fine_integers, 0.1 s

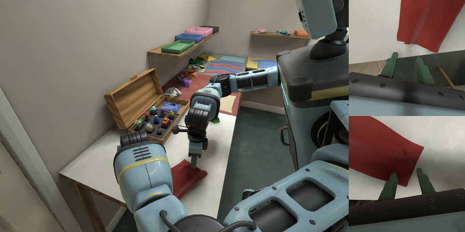R 396 82 835, -1 0 -100, 25 -97 -1, 43. L 515 296 847, 0 1 -100, -93 36 0, 40. Base. Camera 295 573 1374, 31 -78 -55, -92 -38 3
39601,8223,83530,-31122,-3935,140,4309,51476,29579,84738,-17781,25874,95,3979,0,0,0

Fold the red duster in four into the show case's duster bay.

39231,8475,83400,-31329,-1422,129,4309,51488,29557,84687,-17777,25873,94,3979,-10,-6,-1
